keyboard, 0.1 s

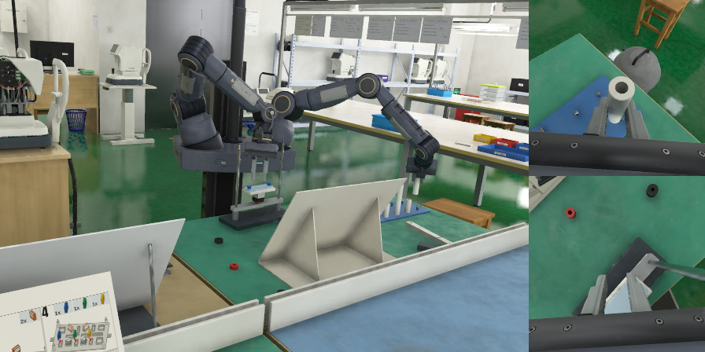R 15 463 1671, -2 96 -27, -100 -1 7, 26. L 656 496 1949, 15 71 69, 98 -1 -21, 21. Base. Camera 1389, 2 26 96, 100 -7 0

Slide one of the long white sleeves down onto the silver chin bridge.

R> d3 f4 s23 L> a21 r9 s5 q3 x21
